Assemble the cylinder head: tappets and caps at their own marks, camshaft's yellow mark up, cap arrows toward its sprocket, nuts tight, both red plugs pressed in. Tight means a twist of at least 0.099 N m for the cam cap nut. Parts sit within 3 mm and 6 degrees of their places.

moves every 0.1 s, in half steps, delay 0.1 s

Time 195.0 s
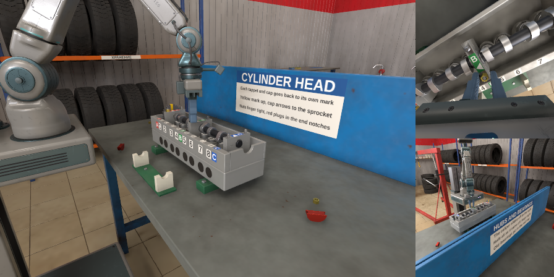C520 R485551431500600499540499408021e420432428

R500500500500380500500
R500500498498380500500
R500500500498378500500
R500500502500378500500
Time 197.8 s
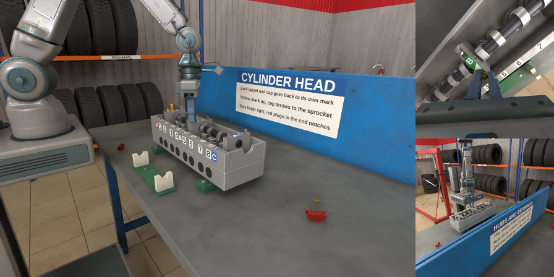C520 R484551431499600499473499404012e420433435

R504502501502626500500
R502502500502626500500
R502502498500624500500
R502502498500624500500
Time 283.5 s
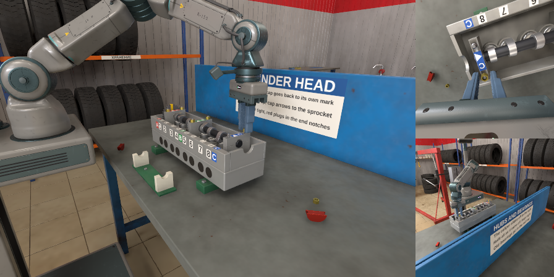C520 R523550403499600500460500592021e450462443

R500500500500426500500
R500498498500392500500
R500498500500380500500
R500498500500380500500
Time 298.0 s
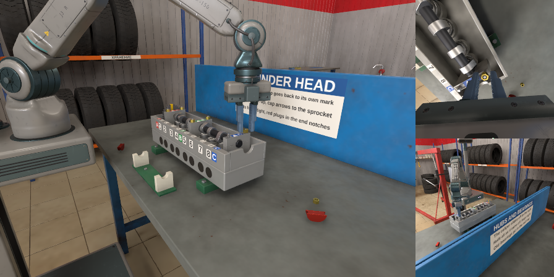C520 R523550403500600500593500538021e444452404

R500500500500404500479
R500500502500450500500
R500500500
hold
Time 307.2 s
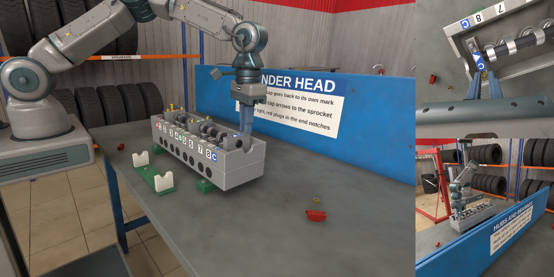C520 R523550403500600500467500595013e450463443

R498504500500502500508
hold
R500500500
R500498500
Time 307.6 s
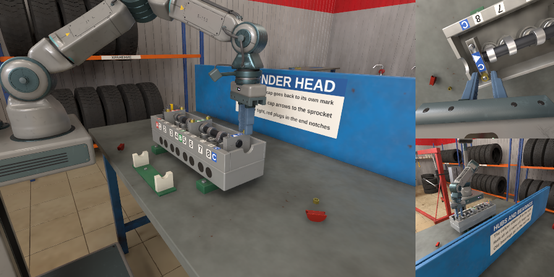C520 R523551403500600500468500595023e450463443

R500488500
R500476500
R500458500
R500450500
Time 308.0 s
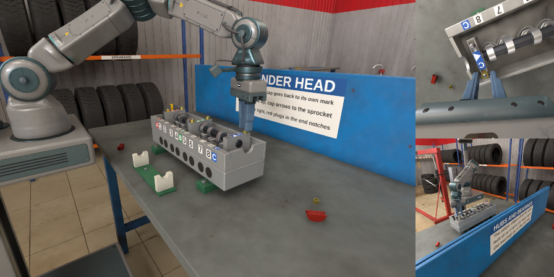C520 R523546403500600500468500595021e449461443

R500454500
R498470500
R500486500
hold
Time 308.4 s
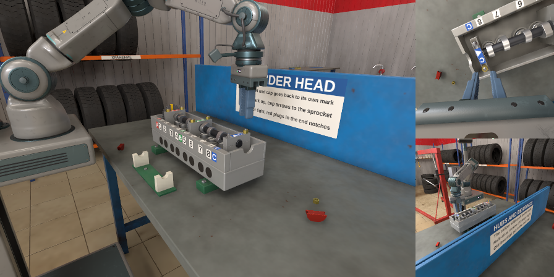C520 R523539403500600500468500595021e447458443

R500500500
hold
B499500501
B493500509
B482500523
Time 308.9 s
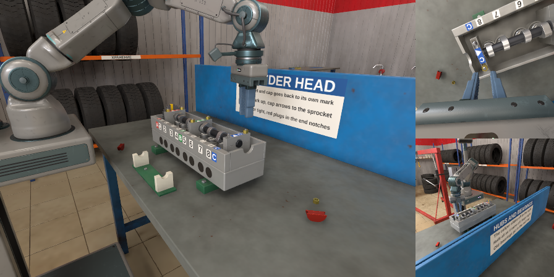C520 R522539403500600500468500595021e446458442

R498498502 B469499541
B458498556
R497498503500498500500 B450497567
B445496571
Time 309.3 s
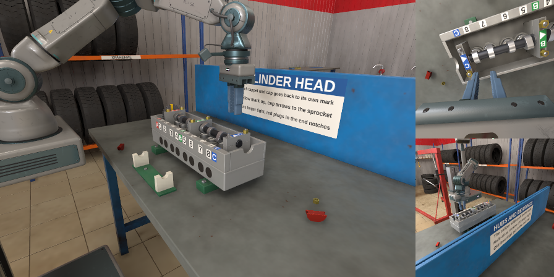C520 R509539418499600500454500589021e429458445

B445496571
B448497566
B455497557
B464498545
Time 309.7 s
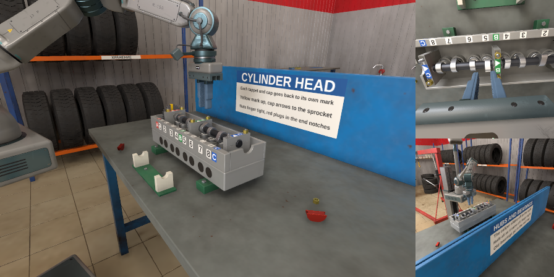C520 R490539431500600500439500579021e404458443

R503500499 B476499530
B489499511
R504502498 B498500498
B501500488
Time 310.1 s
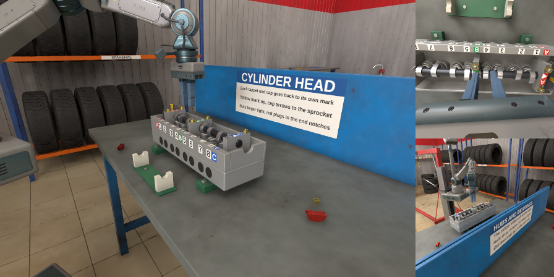C520 R482539434500600500433500574021e398458441

B501500478
R501500496 B500500468
B500500460
B500500452
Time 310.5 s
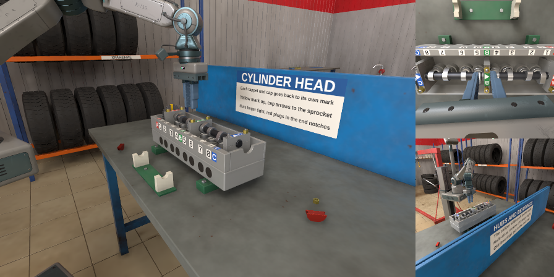C520 R486539424500600500438500579021e403459435

B500500444
R501498498500502500500 B500500436
B500500430
B500500425
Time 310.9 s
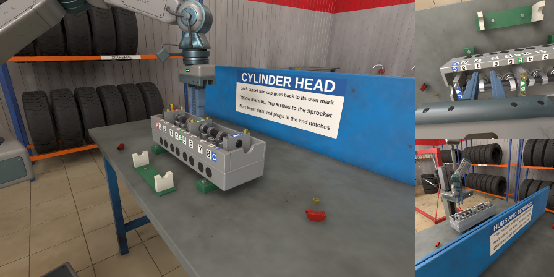C520 R491539397499600500453500588021e412459422

B500500421
B500500417
B500500414
R498500498 B500499413
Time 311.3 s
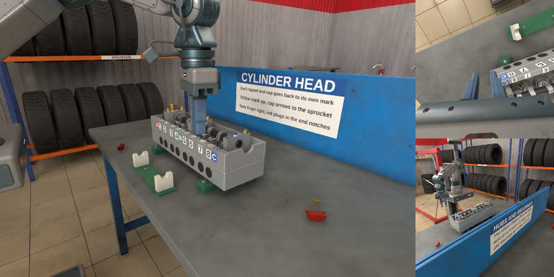C520 R491539360499600500474500597021e419459402

B500499413
R500500500 B499499415
B499499417
B500499420
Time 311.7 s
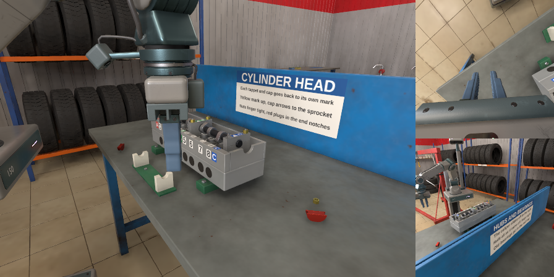C520 R482539321499600500499500600021e422459379

B500499424
B500499430
B500499437
B500499444
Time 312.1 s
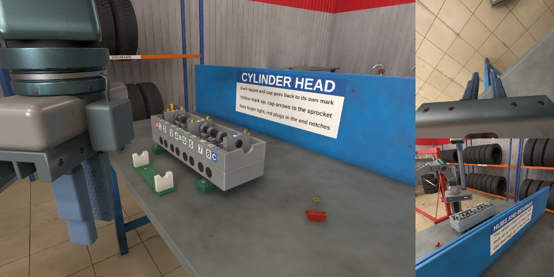C520 R466539290500600500520500598021e420459361

R501500502 B499499452
R501500502 B499499460
B500499469
R503500501 B500499478
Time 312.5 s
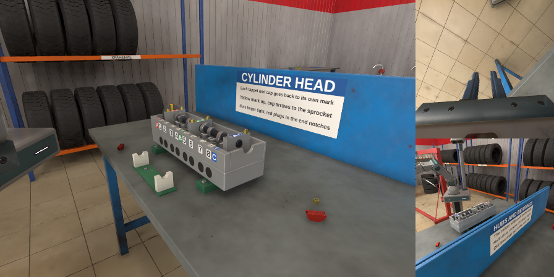C520 R451539272500600500534500594021e417459350

B500499489
R502500504 B501499500
B506499512
R501500502 B514500528
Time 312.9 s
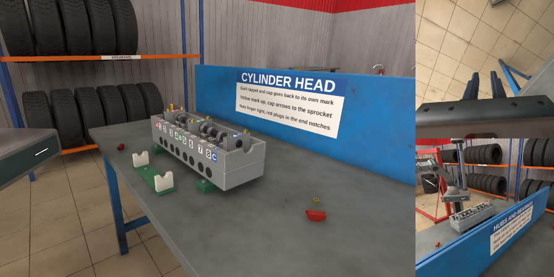C520 R450539270500600500536500593021e418459349

R503500501500498500500 B523500546
R504500504 B531501562
B537502574
R503500503 B541503584
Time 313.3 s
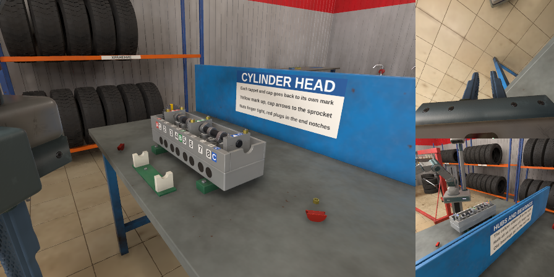C520 R476539287500600501522500598021e433458360

B543504588
B544504587
B543504583
B539504576
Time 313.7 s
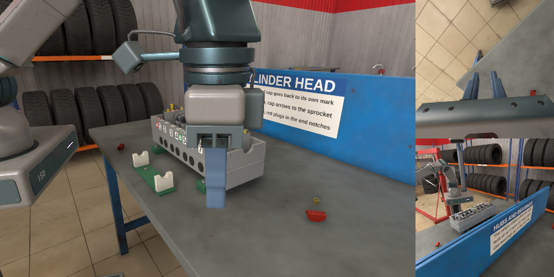C520 R508539319500600500502500600021e452458384

B534504567
B528503554
R498498498 B521503538
R498500496 B513502521
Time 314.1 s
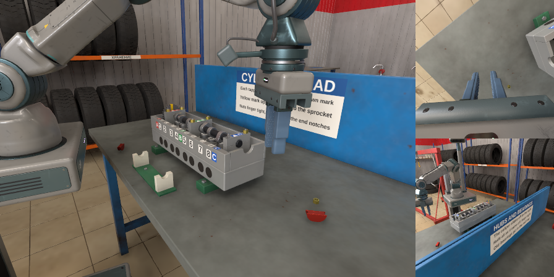C520 R529539351499600500484500599021e462459404

hold
R496498494
hold
hold
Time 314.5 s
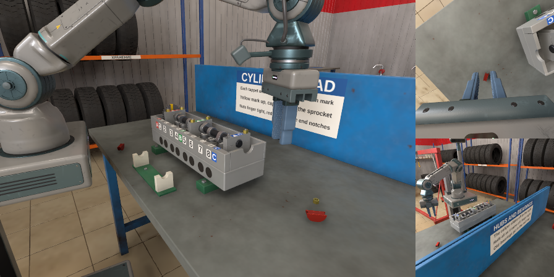C520 R532539355500600500482500598021e463458405

hold
hold
R500500500
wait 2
R510500507500500500511 B500500500
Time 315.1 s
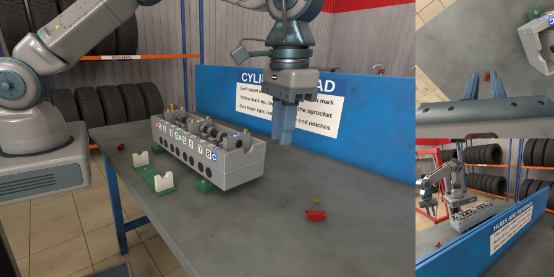C520 R532539355500600500482500598021e463458405

R519506513500496500500
R535526524500472500500
R546548530500442500500
R550558533500418500500
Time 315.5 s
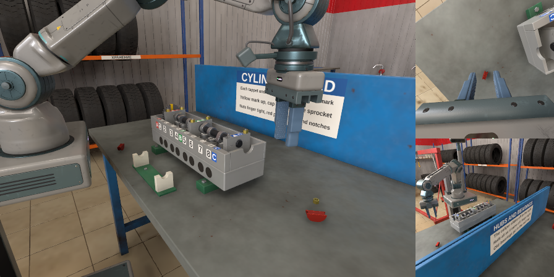C520 R537543358499600500469500595032e466463404

R546558530500406500500
R543556528500400498500
R543558528500398498500
R545560528500398498500
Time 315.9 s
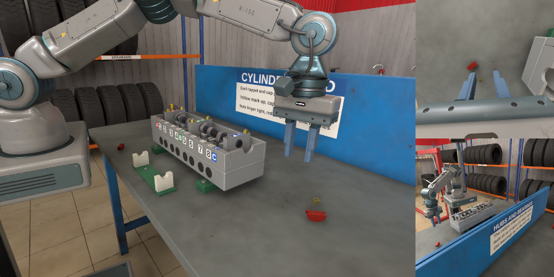C520 R546555364500600500416500554032e471471400

R544560530500398498500
R543560528500398498500
R541558528500400500500
R541560526500402500500
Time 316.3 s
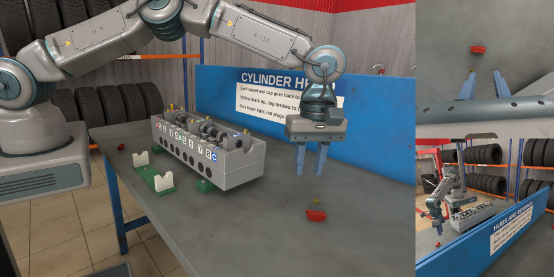C520 R555568370500600500401500484032e477483395

R539558524500410500500
R529550520500438498500
R519538513500466498500
R510520509
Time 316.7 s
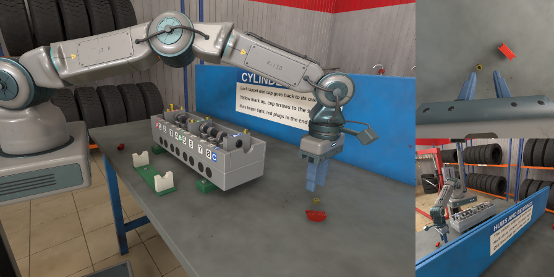C520 R562579375500600500424500435032e480496392

R502508502
hold
R500498500500500500500
hold
